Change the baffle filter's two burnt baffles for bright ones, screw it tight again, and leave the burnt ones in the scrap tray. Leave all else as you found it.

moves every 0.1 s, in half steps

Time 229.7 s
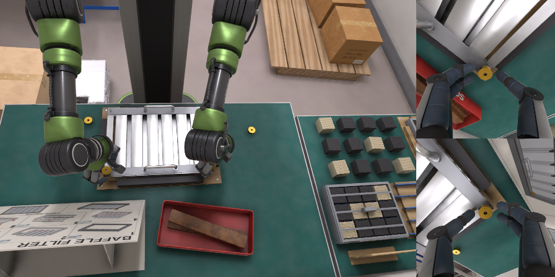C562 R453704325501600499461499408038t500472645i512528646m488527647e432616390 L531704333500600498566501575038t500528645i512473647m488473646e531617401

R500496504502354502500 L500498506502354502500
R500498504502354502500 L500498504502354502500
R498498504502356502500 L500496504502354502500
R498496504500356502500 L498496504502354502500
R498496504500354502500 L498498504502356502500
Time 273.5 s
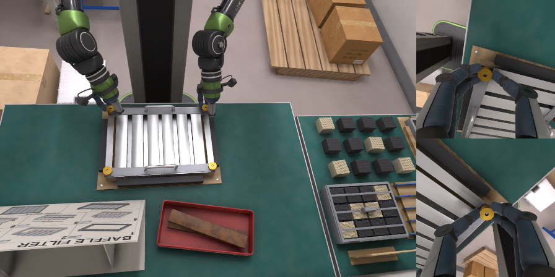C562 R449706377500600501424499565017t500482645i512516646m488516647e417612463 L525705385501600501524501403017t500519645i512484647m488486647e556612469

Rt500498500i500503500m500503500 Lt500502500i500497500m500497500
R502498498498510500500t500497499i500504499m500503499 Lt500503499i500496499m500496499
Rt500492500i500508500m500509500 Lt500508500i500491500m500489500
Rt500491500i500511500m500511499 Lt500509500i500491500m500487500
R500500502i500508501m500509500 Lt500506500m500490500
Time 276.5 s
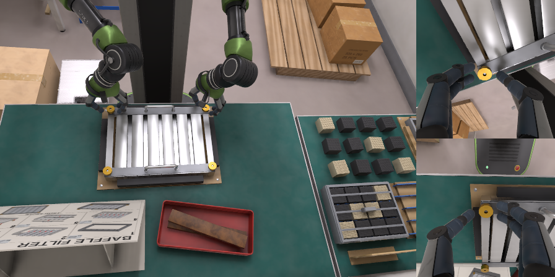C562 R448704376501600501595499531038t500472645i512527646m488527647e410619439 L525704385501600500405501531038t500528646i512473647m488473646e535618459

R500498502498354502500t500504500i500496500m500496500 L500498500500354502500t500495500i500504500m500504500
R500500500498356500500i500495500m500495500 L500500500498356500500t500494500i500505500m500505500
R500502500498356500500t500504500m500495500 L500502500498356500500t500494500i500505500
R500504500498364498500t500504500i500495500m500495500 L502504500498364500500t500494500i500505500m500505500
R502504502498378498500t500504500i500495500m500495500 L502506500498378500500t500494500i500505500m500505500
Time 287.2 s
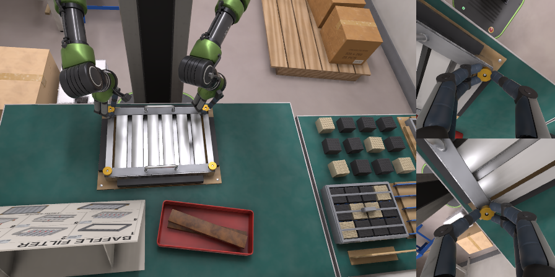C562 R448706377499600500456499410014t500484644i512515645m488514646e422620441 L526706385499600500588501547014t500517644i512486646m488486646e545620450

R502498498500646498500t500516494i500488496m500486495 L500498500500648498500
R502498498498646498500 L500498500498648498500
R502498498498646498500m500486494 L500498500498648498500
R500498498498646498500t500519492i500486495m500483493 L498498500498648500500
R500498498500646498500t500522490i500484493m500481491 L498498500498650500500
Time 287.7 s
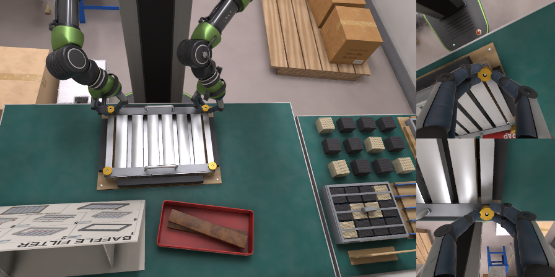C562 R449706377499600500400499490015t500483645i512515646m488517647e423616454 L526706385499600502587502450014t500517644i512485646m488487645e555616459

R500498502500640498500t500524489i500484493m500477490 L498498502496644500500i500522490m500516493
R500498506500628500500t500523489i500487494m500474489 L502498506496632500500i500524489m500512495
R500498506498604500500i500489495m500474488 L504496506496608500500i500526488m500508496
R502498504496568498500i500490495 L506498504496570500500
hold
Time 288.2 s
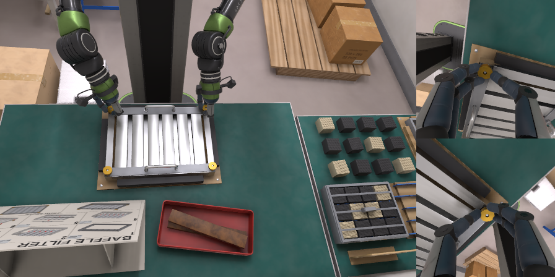C562 R449706376500600501425499566013t500484644i512511645m488518647e416612462 L525706384500600502522502403012t500516644i512482647m488492644e556612470

L506498502i500528487m500507497
hold
Ri500492497m500473488
Rt500519491i500493497m500476490 Lt500481492i500525489m500506498
Rt500508497i500497499m500489497 Lt500492497i500511496m500503499
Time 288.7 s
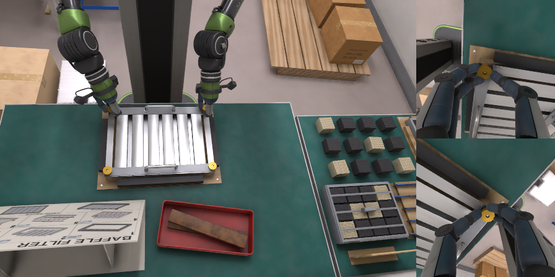C562 R448706376501600500430501571012t500485644i512510644m488519647e415612463 L525706384500600501517501401013t500516644i512481647m488491645e555612471

Rt500499500i500501500m500501500 Lt500501500i500499500m500500499
Rt500498500i500502500m500502500 Lt500502500i500498500m500499499
Rt500497500i500503500m500502500 Lt500503500i500498500m500497500
Rt500496500i500504500m500503500 Lt500503500i500497500m500497500
Rt500489500i500514500m500509499 Lt500511500i500491499m500485500
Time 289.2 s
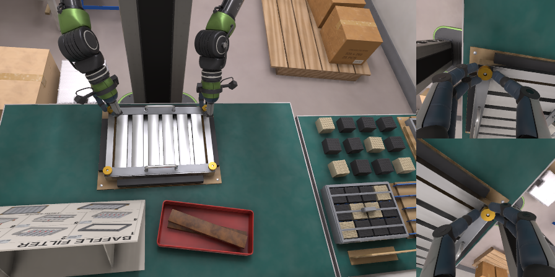C562 R449705376501600499430501571021t500480645i512515645m488523648e415612463 L525706385500600501516501401021t500520644i512478648m488486645e555611471

Rt500489501i500517501 Lt500513501m500482501
Ri500518501m500506499 Lt500508501m500481501
Ri500509501 Lm500492501
Rt500498500i500502501 L498498500i500499500m500499500
R498492500i500498501 L498492500m500502500
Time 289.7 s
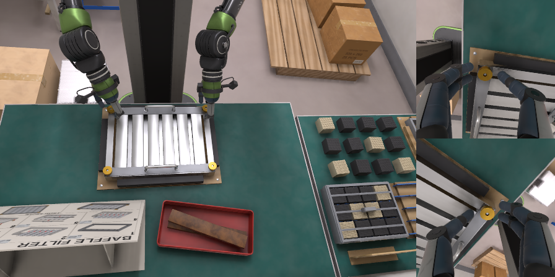C562 R449706377500600500429500571043t500470645i512531646m488530647e414611463 L526705385500600501516501401043t500530645i512471647m488470646e555611472

R500482500m500499500 L500482500
R496464498500496500500 L504464498500496500500
R492448496500490500500t500497500i500502500m500502500 L508448496500490500500t500503500i500497500m500498500
R481434487500478502500t500491500i500508500m500508500 L520434493498478500500t500509500i500492500m500492500
R467428480500462500500 L535428488500464500500i500492500
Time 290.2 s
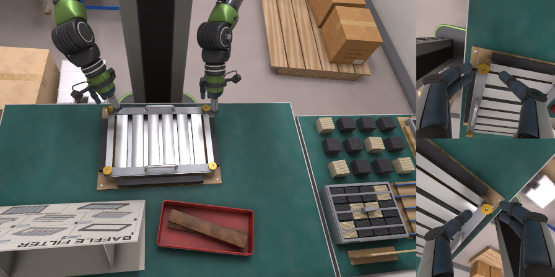C562 R447697375500600500424500565051t500465645i512533647m488533647e416610466 L527697384500600500523500403051t500535645i512467647m488467646e555610474

R457426474500450500500t500494500 L545426483500452500500
R452426469500444500500m500503500 L551428479500444500500
R458438472500450500500 L545438481500450500500
R465452476502460500500 L537452484500460498500
R477472485504474500500 L523470491500476498500
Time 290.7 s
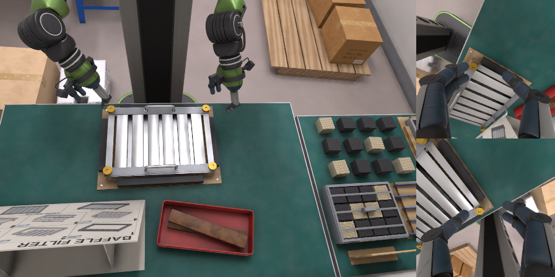C562 R439684370500600500407500537059t500461645i512537647m488537647e430613462 L536684380499600500553501415059t500539645i512463647m488463646e549610477

R488484491
hold
hold
hold
hold
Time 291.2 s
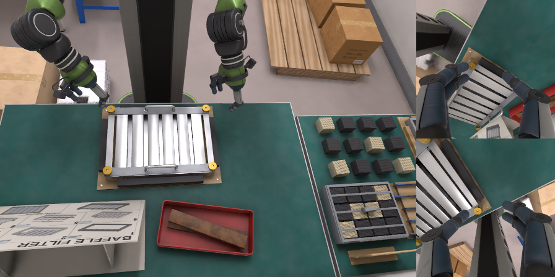C562 R438683370500600501406499533059t500461645i512537647m488537647e431614460 L537683380500600500556500417059t500539645i512463647m488463646e548610477

hold
hold
hold
hold
hold
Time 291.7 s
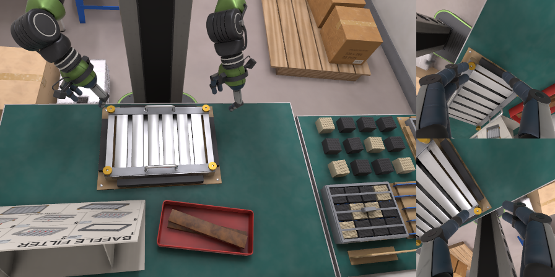C562 R438683370500600501406499534059t500461645i512537647m488537647e431614460 L537683380500600500556500417059t500539645i512463647m488463646e548610476

done
